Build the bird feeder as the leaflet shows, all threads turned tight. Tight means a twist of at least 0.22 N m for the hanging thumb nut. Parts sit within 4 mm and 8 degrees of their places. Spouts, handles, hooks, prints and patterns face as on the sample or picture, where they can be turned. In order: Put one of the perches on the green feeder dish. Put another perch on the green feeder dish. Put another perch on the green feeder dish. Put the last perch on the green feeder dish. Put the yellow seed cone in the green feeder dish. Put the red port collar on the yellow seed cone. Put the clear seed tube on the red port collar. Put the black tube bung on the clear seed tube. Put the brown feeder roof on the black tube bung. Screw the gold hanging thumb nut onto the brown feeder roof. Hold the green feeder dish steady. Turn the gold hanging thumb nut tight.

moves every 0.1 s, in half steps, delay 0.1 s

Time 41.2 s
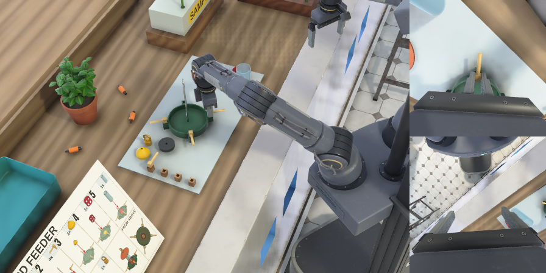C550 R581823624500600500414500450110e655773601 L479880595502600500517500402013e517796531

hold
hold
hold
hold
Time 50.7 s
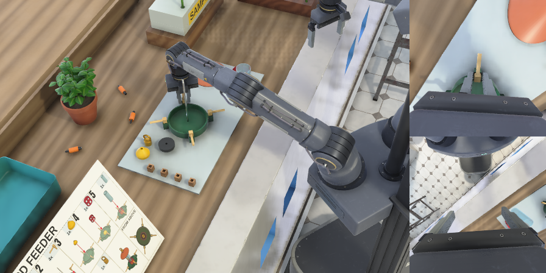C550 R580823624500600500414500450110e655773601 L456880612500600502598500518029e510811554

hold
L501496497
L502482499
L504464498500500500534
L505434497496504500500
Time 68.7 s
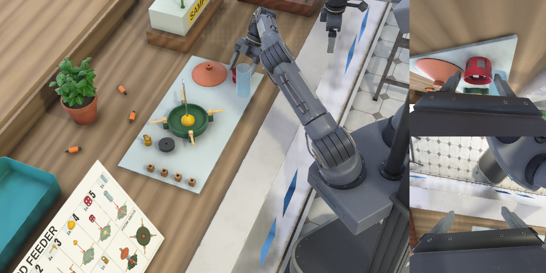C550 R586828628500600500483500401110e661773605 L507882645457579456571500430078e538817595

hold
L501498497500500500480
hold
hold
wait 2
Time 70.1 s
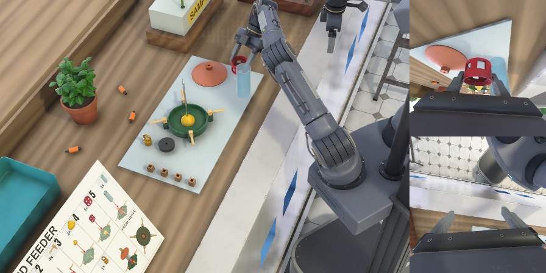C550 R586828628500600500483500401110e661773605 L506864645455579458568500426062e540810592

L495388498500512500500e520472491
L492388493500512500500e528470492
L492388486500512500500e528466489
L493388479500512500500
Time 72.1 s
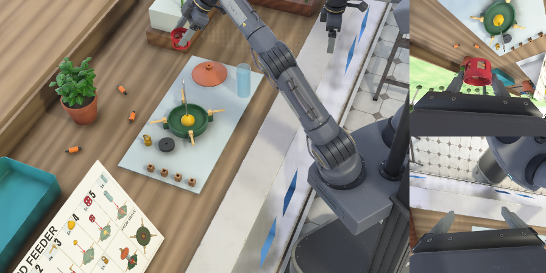C550 R586828628500600500483500401110e661773605 L454807609440579485524500403062e534788560

L498512420502520499500
L519530417500516500500
L528558429500514500500
L525576450499512498500
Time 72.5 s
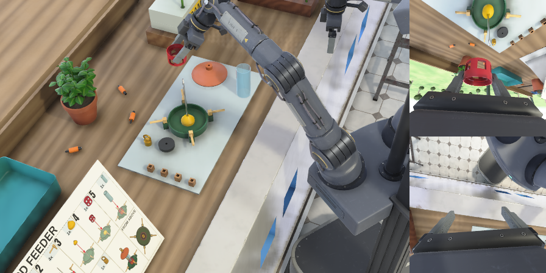C550 R586828627500600500483500401110e661773605 L455813593438578493511501401062e540779537

L516570475
L509550491
L504526498500500500500
hold
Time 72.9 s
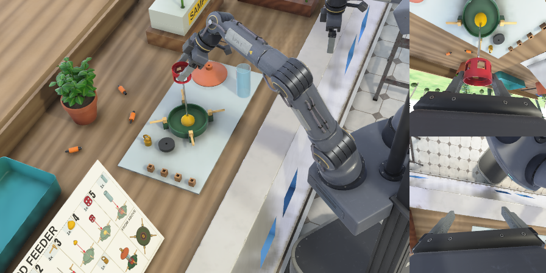C550 R586828628500600500483500401110e661773605 L457824590439579495508500400062e542778532

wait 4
L504498500
hold
hold
hold
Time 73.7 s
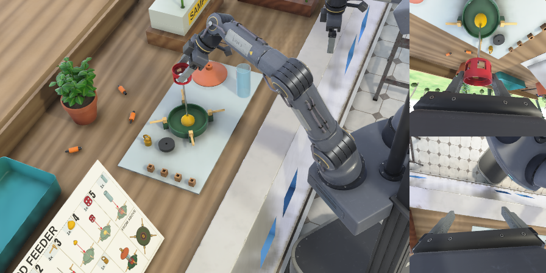C550 R586828628500600500483500401110e661773605 L457824590439579495508500400062e542778532

L503500501
L504504503
L503518501498500501500
L502536499
L502564499
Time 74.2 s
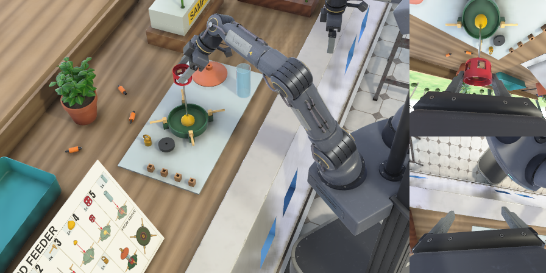C550 R586828628500600500483500401110e661773605 L457829591438579494509499400062e542778532

L504584498
L504600500
L504602500e477512512
L504602498
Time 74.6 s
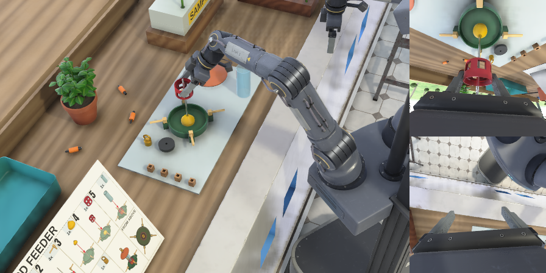C550 R586828628500600500483500401110e661773605 L457848591438578494509499400062e539780534

L502598499
L502602499
L504598498
L504580498
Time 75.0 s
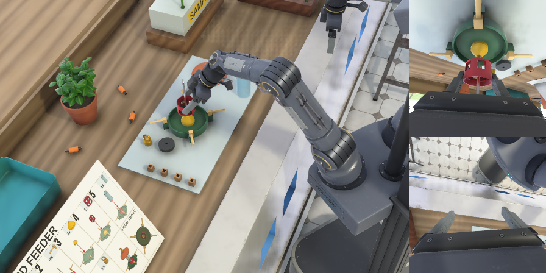C550 R586828628500600500483500401110e661773605 L457869591438579494509499400062e533783540

L504558500
R504498498 L504536500
L504524498
L502510499
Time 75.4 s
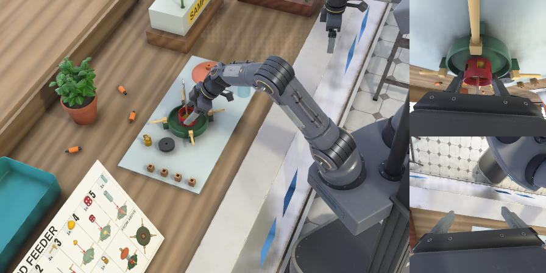C550 R586828628500600500483500401110e661773605 L457878591438579494509499400062e531785543

hold
hold
L502498499
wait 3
L502498499500500500516
hold
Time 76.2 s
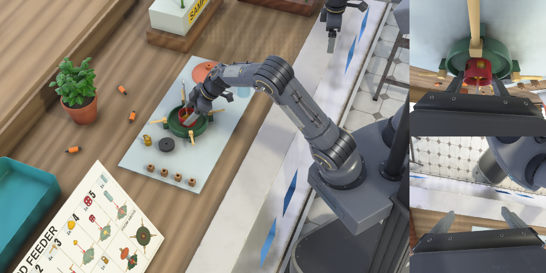C550 R586828628500600500483500401110e661773605 L457879591438579494508499400062e531786544

hold
hold
hold
L511488499
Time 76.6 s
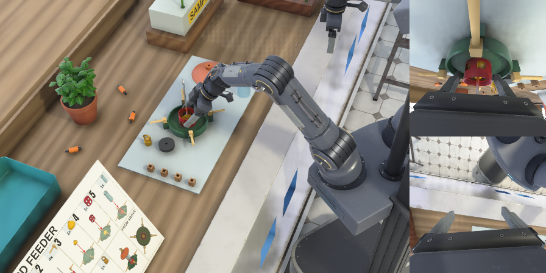C550 R586828628500600500483500401110e661773605 L457879591438579494509499400078e531786544

L522476499
L535460502
L545448503
L557434508501500497500
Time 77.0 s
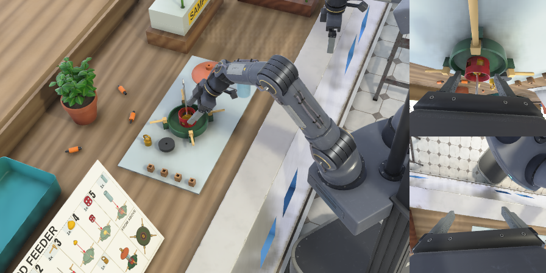C550 R586828628500600500483500401110e661773605 L463872591438579494508500400078e535782540

L569424515501502493493
L578420527502504490500
L582426538501504488500
L582436551501504488500
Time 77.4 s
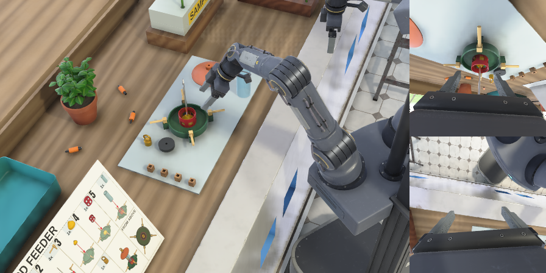C550 R586828627500600500483500401110e661773605 L478857596443582496506500400075e542778533

L583444562501504488500
L580454569501504488500
L581462575501504488500
L579472580501504488500
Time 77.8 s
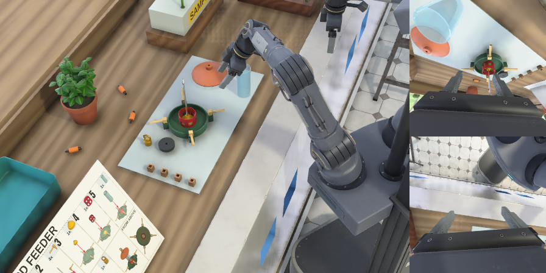C550 R586828628500600500483500401110e661773605 L494847611450587498503500400071e543778538

L577482581501504488500
L568502572499504489500
L555522557500502491500
L533534532
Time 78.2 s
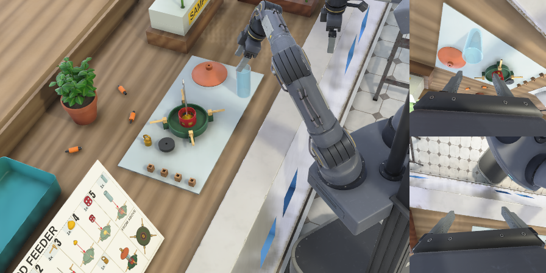C550 R586828628500600500483500401110e661773605 L508847626457590499501499400071e543780550

L516536512
L503526501
hold
hold
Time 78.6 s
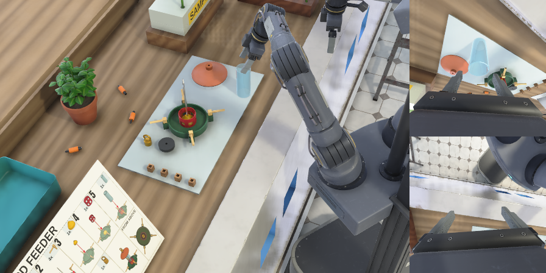C550 R586828628500600500483500401110e661773605 L510852628457591499501500400071e542781552

hold
hold
hold
L501500497
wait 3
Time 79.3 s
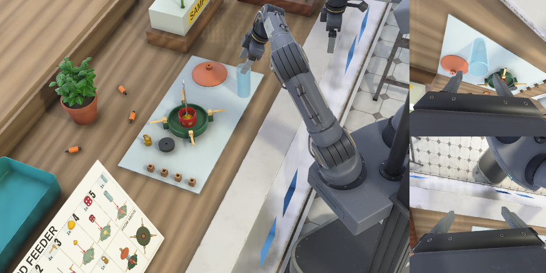C550 R586828628500600500483500401110e661773605 L510853628458591499501500400071e542781552

L503506496
L503516496
L501526497
L501530497e488508507
L501530497
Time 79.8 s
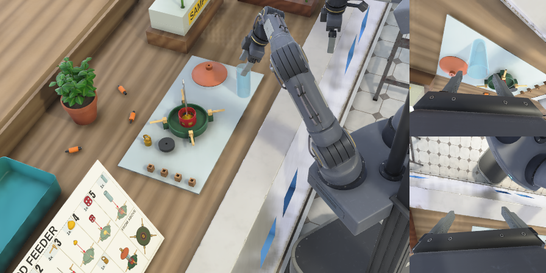C550 R586828628500600500483500401110e661773605 L510857627458591499501500400071e541782553

L502522499
L502510499
hold
hold
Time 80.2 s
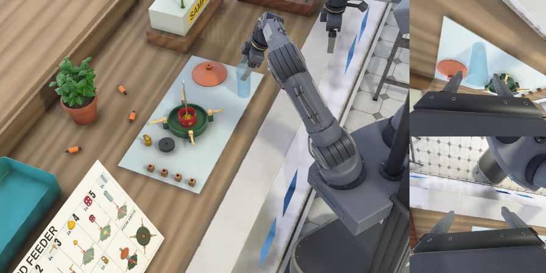C550 R586828628500600500483500401110e661773605 L510861627458591499501500400071e540782554

L504498498500502500479
hold
hold
hold
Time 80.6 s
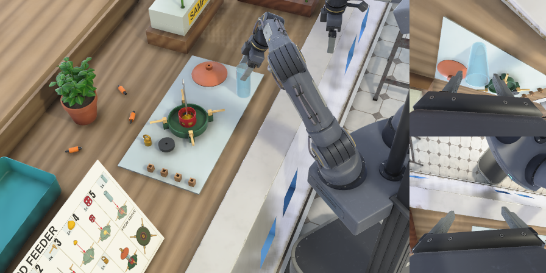C550 R586828628500600500483500401110e661773605 L510861627458591500500500400071e540782553

hold
hold
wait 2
L501490497
L502476499
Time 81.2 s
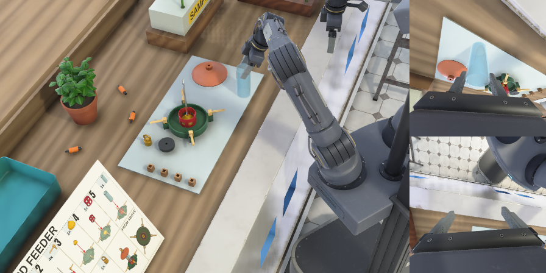C550 R586828628500600500483500401110e661773605 L510861627458591500500500400053e540782553

L502448499
L501418497
L498396496
L497388495
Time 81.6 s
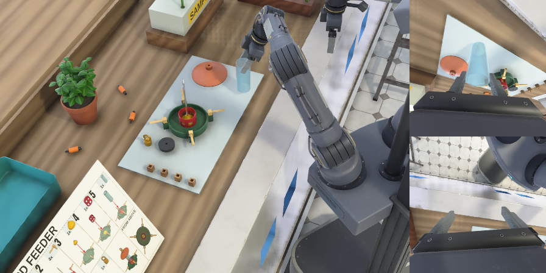C550 R586828628500600500483500401110e661773605 L509848627458591500500500400053e542780550

L494386492
L490386490
L484388488
L480388484
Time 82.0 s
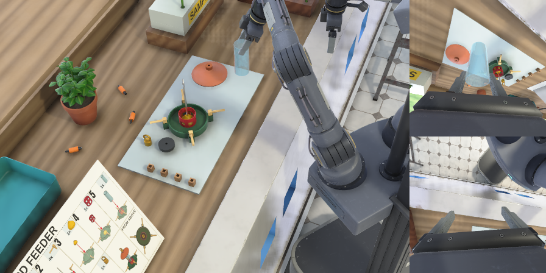C550 R586828628500600500483500401110e661773605 L508825626458591500500500400053e545779549

L473394478
L464396471
L454406465
L441416457
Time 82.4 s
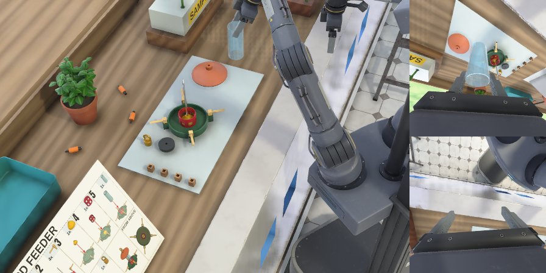C550 R586828628500600500483500401110e661773605 L502806622458591500500500400053e545779550

L429434447
L418456440
L411476434501498502500
L410492433
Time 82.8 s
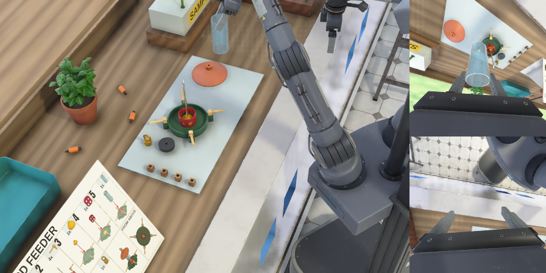C550 R586828628500600500483500401110e661773605 L486792610458591500500500400053e541781553

L411504434
L411510434
L418522440
L431538446e470510466
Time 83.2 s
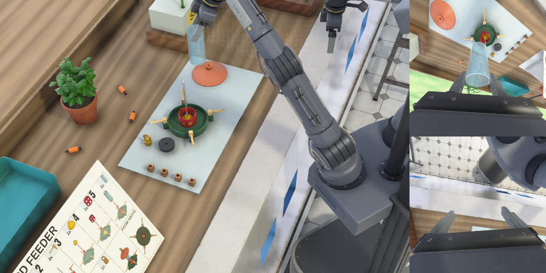C550 R586828628500600500483500401110e661773605 L469792599458591500501500400053e537783550

L452544462e481502460
L478542480
L497528495
L506512499
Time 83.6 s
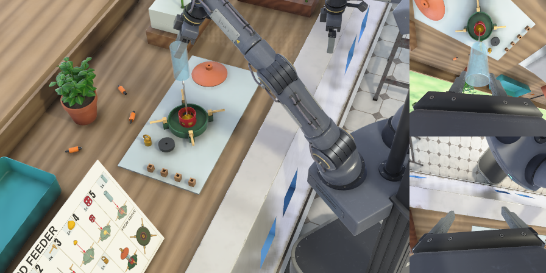C550 R586828627500600500483500401110e661773605 L458802590458591500501500400053e533783542

hold
L504498500
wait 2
L504498500
hold
L504498500
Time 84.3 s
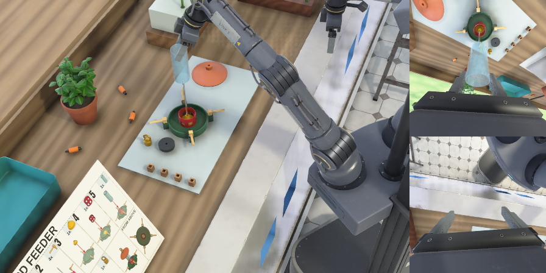C550 R586828628500600500483500401110e661773605 L458803591457591500501500400053e534783541

L504496500
hold
hold
L504502500
L504506500498500501500
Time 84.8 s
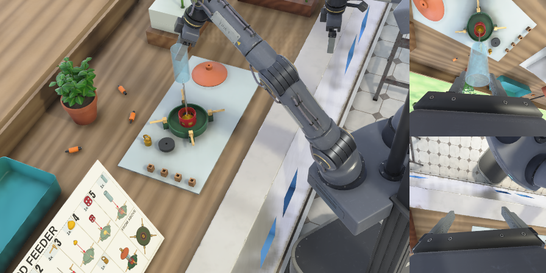C550 R586828628500600500483500401110e661773605 L458803591457591500501500400053e534783541

L504518500
L504532500
L504558498
L504578498
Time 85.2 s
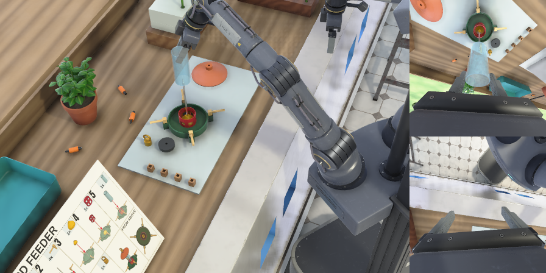C550 R586828628500600500483500401110e661773605 L458808591457590499501499400053e535782538

L504594498
L504598498
L504596498
L504594498
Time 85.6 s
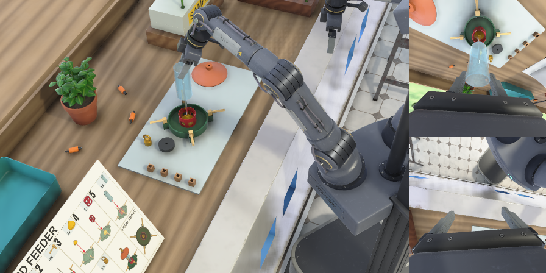C550 R586828628500600500483500401110e661773605 L458828591457590499501499400053e536781534

L504588500
L503572501500502500500
L503552501500510500500
L504530498500520500500
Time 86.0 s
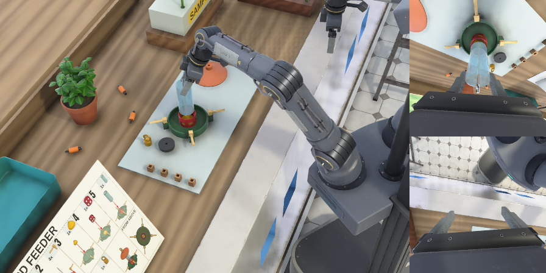C550 R586828628500600500483500401110e661773605 L458846591457590499500499400053e535782533

L504518498500524500500
L504512498500522500500
hold
L503500501500506500500
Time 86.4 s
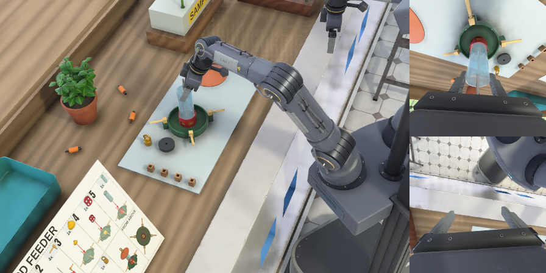C550 R586828627500600500483500401110e661773605 L458850591458590506485499401053e536781531

hold
hold
L504500498500500500517
hold
hold
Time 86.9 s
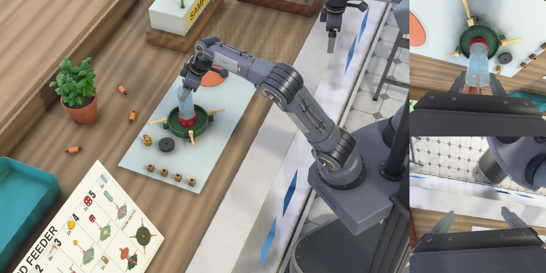C550 R586828628500600500483500401110e661773605 L458850591458590506483499401053e536781531

hold
hold
hold
L502494499
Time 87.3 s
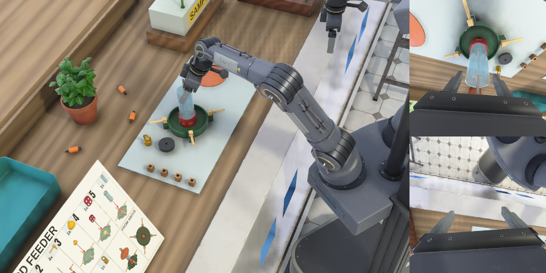C550 R586828628500600500483500401110e661773605 L458850591458591506483499401070e535781531

L503482501
L502468499
L496458497
L485458492500498500504
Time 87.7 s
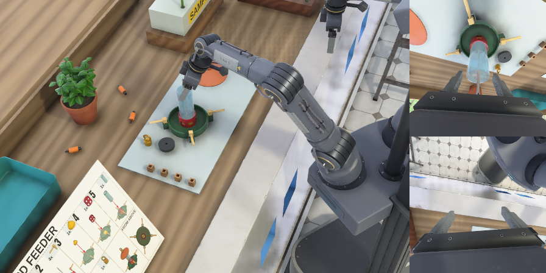C550 R586828628500600500483500401110e661773605 L458845591458590506483499401070e536781531

L457470482500496496500
L429488470500494491500e453532518
L419500450499492489500
L433506434499492489500
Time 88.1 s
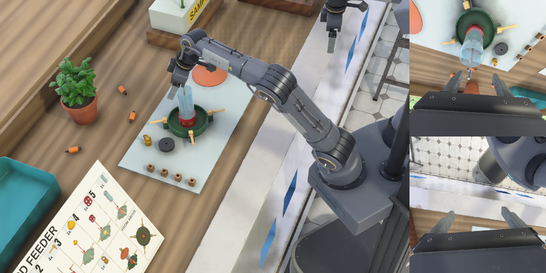C550 R586828628500600500483500401110e661773605 L447841587462592505486499401070e531784533

L461508419500492491500
L487518416500492491500
L503544430500492491500
L506574447499492489500
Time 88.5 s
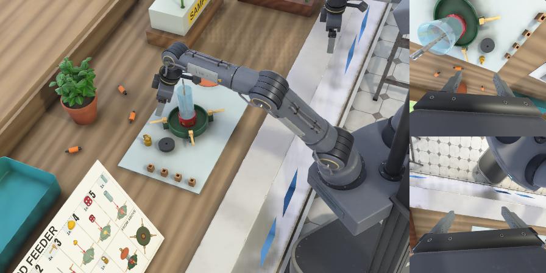C550 R586828627500600500483500401110e661773605 L440846570469595502492500400074e526788530

L506600465499492489500
L507606478499492489500
L509606486501492488500
L507594492500492491500
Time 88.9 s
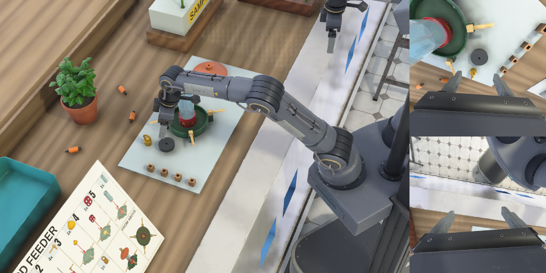C550 R586828628500600500483500401110e661773605 L440865565476597500497500400074e524790530

L504572495
L504548500
L504522500
hold
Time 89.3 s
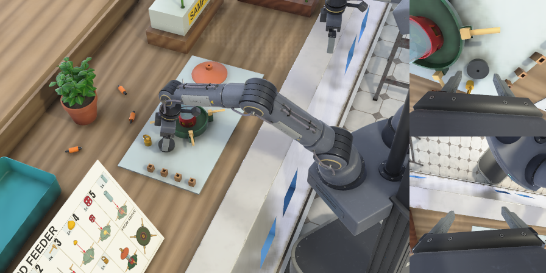C550 R586828628500600500483500401110e661773605 L441880564479598499500499400074e519794531

hold
L502496499502500499500
hold
hold
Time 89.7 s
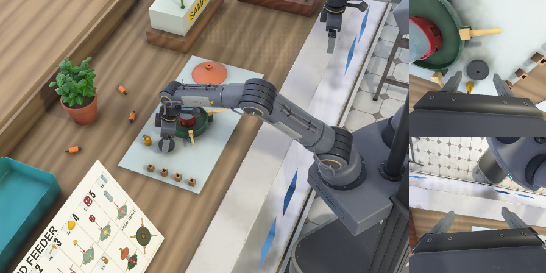C550 R586828628500600500483500401110e661773605 L441880564480598500500500400074e519794531

L503512501
L503524501e489510497
L502532499
L502528499
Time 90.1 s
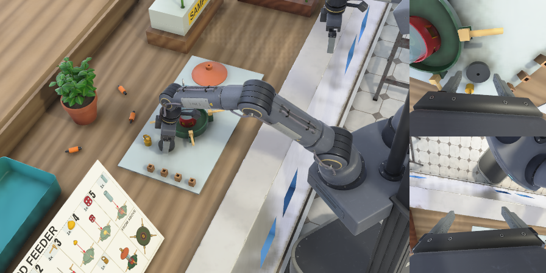C550 R586828628500600500483500401110e661773605 L441883564479598500500500400074e518795531

L504516498
hold
hold
L502496499500500500475
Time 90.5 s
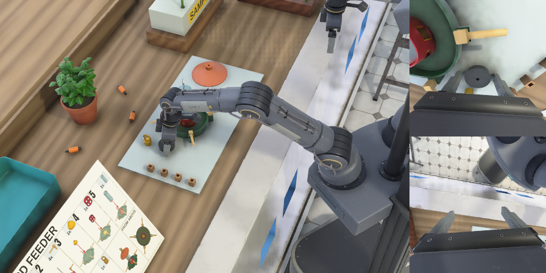C550 R586828628500600500483500401110e661773605 L441886564480598500500500400074e516797531

hold
hold
hold
hold
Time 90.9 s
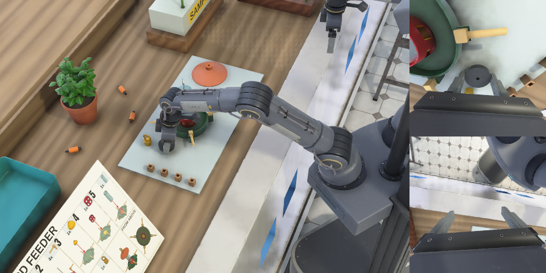C550 R586828628500600500483500401110e661773605 L441886564480598500500500400057e516797531

hold
L504496500
L504482500
L503464501
L502434499
L503408501
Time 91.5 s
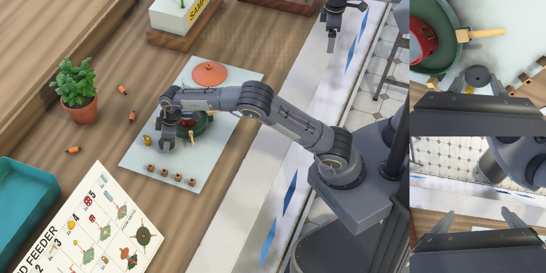C550 R586828628500600500483500401110e661773605 L441882564480598500500500400057e518795530

L505392502
L506388503
L507388505
L507386510
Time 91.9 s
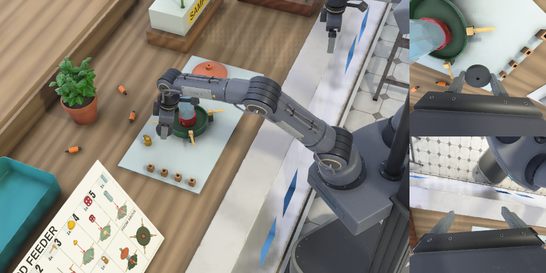C550 R586828628500600500483500401110e661773605 L441860564480598500500500400057e523790530

L510388510
L512388514
L517392518
L521394527
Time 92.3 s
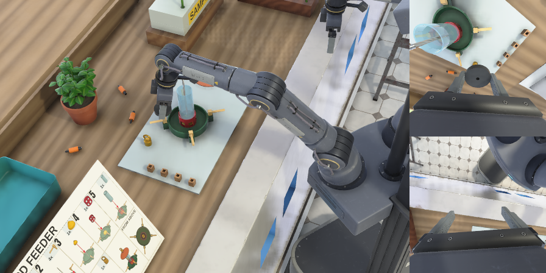C550 R586828628500600500483500401110e661773605 L443837567480598500500500400057e525789533

L531410540
L540428553
L550460568
L555490577
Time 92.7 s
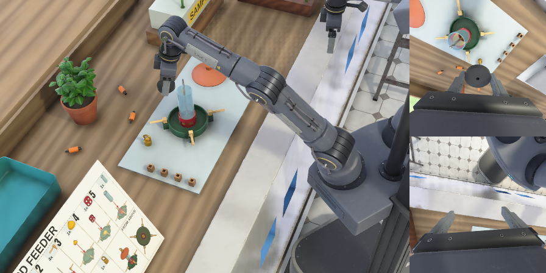C550 R586828628500600500483500401110e661773605 L448821575480598500500500400057e525789539

L553516574e516490509
L544532561e512492501
L527538533e506494494
L514534513e503496494
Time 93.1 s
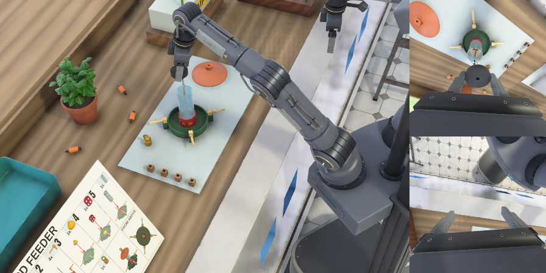C550 R586828628500600500483500401110e661773605 L458825590480598500500500400057e528787541

L504520500e502500495
Le499502498
hold
hold
